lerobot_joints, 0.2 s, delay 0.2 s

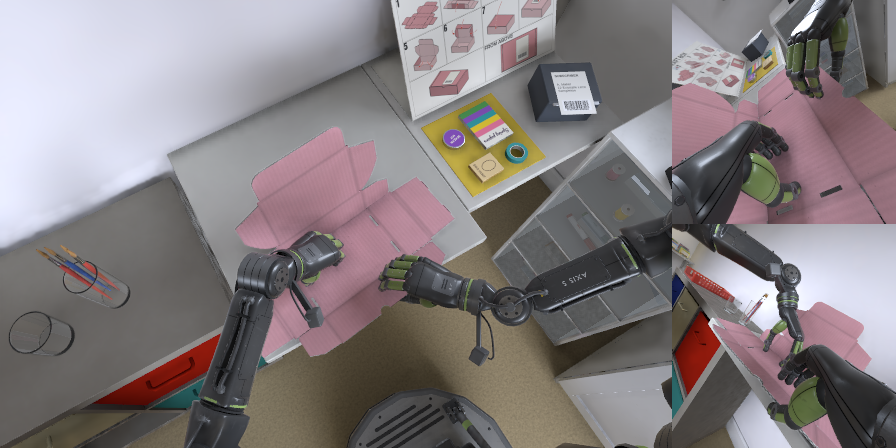R joints 76 53 -119 123 -39 -38 115, 432 -74 23, 42 40 -81, 65 49 58, 35, tips 16 19 125, 21 69 125, 4 69 125, -12 70 122, -28 72 109. L joints 61 23 -63 77 79 -65 -37, 540 27 18, 5 1 -100, -21 98 0, 48, tips 15 -16 125, 20 -78 126, 4 -79 125, -12 -80 121, -28 -82 109. Torso joints 387. Base. Camera 286 116 903, 34 -17 -92, -49 -87 -2
{"right_j1.pos": 75.8, "right_j2.pos": 53.4, "right_j3.pos": -119.4, "right_j4.pos": 123.4, "right_j5.pos": -38.9, "right_j6.pos": -38.0, "right_j7.pos": 115.5, "right_grip.pos": 36, "right_thumb_x.pos": 16.1, "right_thumb_y.pos": 19.4, "right_thumb_z.pos": 124.9, "right_index_x.pos": 20.8, "right_index_y.pos": 68.7, "right_index_z.pos": 125.1, "right_middle_x.pos": 4.3, "right_middle_y.pos": 69.3, "right_middle_z.pos": 125.3, "right_ring_x.pos": -12.2, "right_ring_y.pos": 70.2, "right_ring_z.pos": 121.8, "right_little_x.pos": -27.5, "right_little_y.pos": 72.3, "right_little_z.pos": 109.4, "left_j1.pos": 60.8, "left_j2.pos": 23.0, "left_j3.pos": -62.6, "left_j4.pos": 76.6, "left_j5.pos": 79.3, "left_j6.pos": -64.5, "left_j7.pos": -36.5, "left_grip.pos": 50, "left_thumb_x.pos": 15.2, "left_thumb_y.pos": -15.6, "left_thumb_z.pos": 124.9, "left_index_x.pos": 20.5, "left_index_y.pos": -78.3, "left_index_z.pos": 125.8, "left_middle_x.pos": 4.1, "left_middle_y.pos": -79.1, "left_middle_z.pos": 125.0, "left_ring_x.pos": -12.3, "left_ring_y.pos": -80.2, "left_ring_z.pos": 121.3, "left_little_x.pos": -27.8, "left_little_y.pos": -81.8, "left_little_z.pos": 109.0, "t1.pos": 386.8, "forward.pos": 0.0, "left.pos": 0.0, "turn_left.pos": 0.0}

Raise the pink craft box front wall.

{"right_j1.pos": 93.3, "right_j2.pos": 49.1, "right_j3.pos": -125.0, "right_j4.pos": 122.8, "right_j5.pos": -11.5, "right_j6.pos": -33.1, "right_j7.pos": 110.1, "right_grip.pos": 21, "right_thumb_x.pos": 13.9, "right_thumb_y.pos": 27.9, "right_thumb_z.pos": 124.0, "right_index_x.pos": 20.7, "right_index_y.pos": 68.9, "right_index_z.pos": 125.1, "right_middle_x.pos": 4.4, "right_middle_y.pos": 69.5, "right_middle_z.pos": 125.3, "right_ring_x.pos": -12.2, "right_ring_y.pos": 70.9, "right_ring_z.pos": 121.8, "right_little_x.pos": -27.6, "right_little_y.pos": 72.5, "right_little_z.pos": 109.6, "left_j1.pos": 60.2, "left_j2.pos": 22.6, "left_j3.pos": -63.4, "left_j4.pos": 75.7, "left_j5.pos": 78.8, "left_j6.pos": -64.4, "left_j7.pos": -36.8, "left_grip.pos": 57, "left_thumb_x.pos": 14.3, "left_thumb_y.pos": -14.7, "left_thumb_z.pos": 123.9, "left_index_x.pos": 21.8, "left_index_y.pos": -88.1, "left_index_z.pos": 126.5, "left_middle_x.pos": 3.4, "left_middle_y.pos": -79.1, "left_middle_z.pos": 124.9, "left_ring_x.pos": -12.2, "left_ring_y.pos": -80.2, "left_ring_z.pos": 121.2, "left_little_x.pos": -28.0, "left_little_y.pos": -81.5, "left_little_z.pos": 109.2, "t1.pos": 386.5, "forward.pos": 0.2, "left.pos": 0.0, "turn_left.pos": 0.0}
